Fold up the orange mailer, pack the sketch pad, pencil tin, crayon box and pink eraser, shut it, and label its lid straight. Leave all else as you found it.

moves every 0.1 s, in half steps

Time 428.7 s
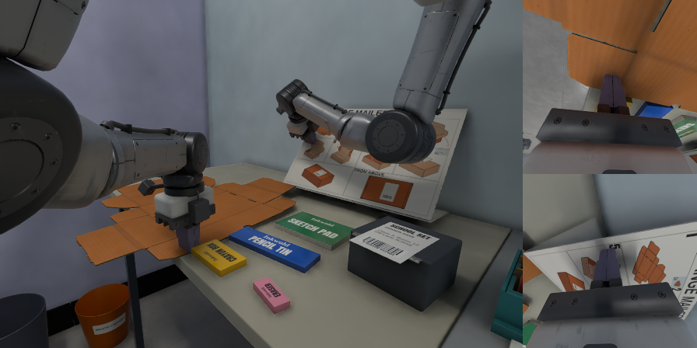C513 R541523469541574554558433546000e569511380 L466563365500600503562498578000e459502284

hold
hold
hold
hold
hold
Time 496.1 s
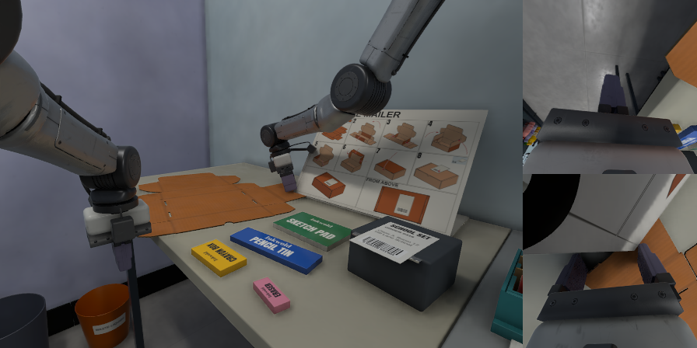C513 R525561461531594486490489401081e555488406 L438569358500600500579500561000e448480288

hold
R507516496
R509518496500488502500
R509518496500488502506
R509518496500486502500
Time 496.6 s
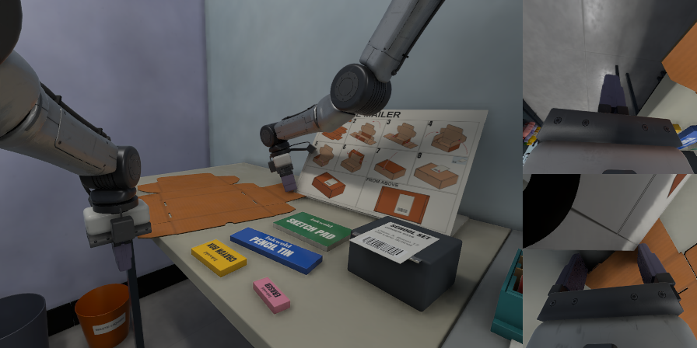C513 R525561461531594486491489401080e555488405 L438569358500600500579500561000e448481288

R509520496
hold
R511522493
R511522493499486502500
hold
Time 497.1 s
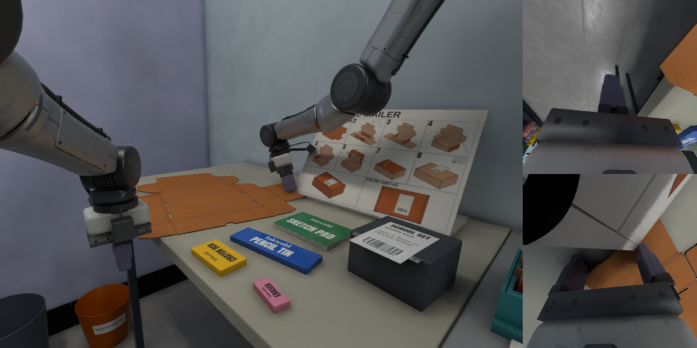C513 R525561461531594487493489401081e555488405 L438569358500600500579500561000e448481288

R513524493
R513524493498486500500
R512526491
R512526491498486500500
R512528489499484502500
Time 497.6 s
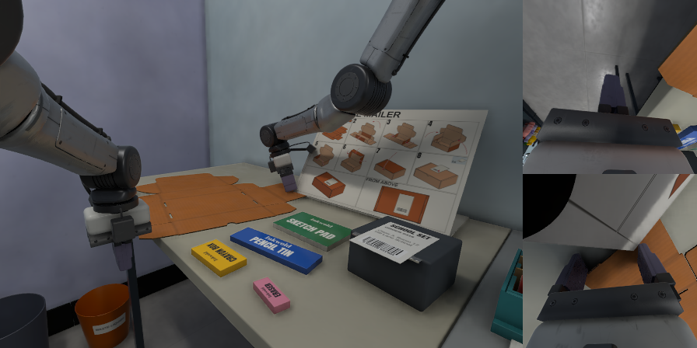C513 R525561462531594488494490401081e555488405 L438569358500600500579500561000e448481288

hold
hold
hold
hold
R512526489496488501500
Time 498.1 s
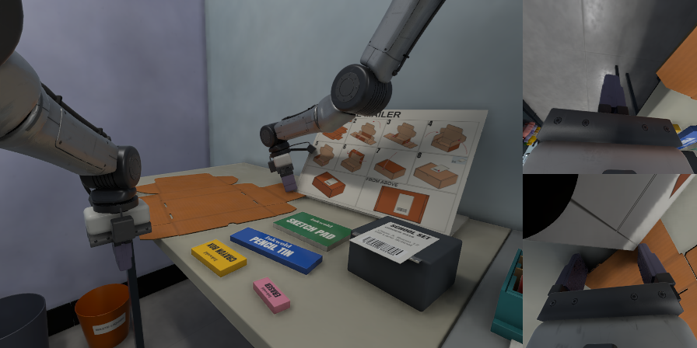C513 R525561462531595489495490401081e556488405 L438569359500600500579500561000e448481288

hold
hold
hold
hold
hold
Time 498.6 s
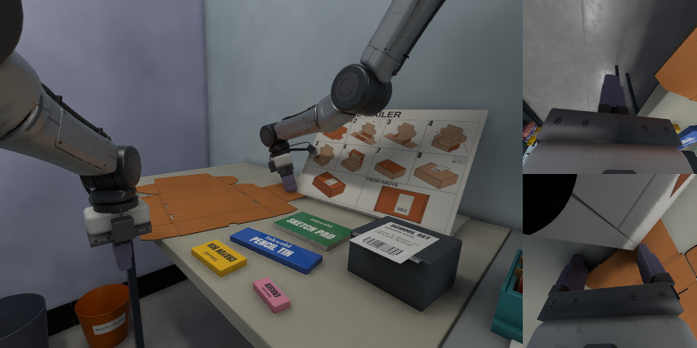C513 R525561462531595488495489401080e556488405 L438569359500600500579500561000e448481288

hold
hold
hold
hold
R512528489496488501505
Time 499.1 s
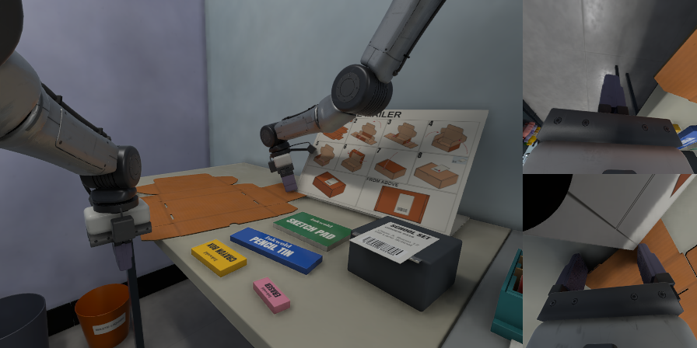C513 R525561462530595489496489401080e556488405 L438569358500600500579500561000e448481288

R514528488494486501500
hold
R513528486494486500500
R513530486496484501500
R513530486494482501500
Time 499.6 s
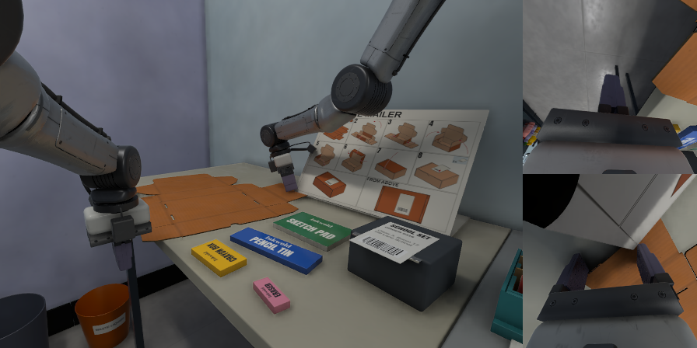C513 R525561462530595488497488401079e556488405 L438569359500600500579500561000e448481288

hold
R513530486496482501500
R513532486496482501500
R513532486494482501500
R515532486494480501500
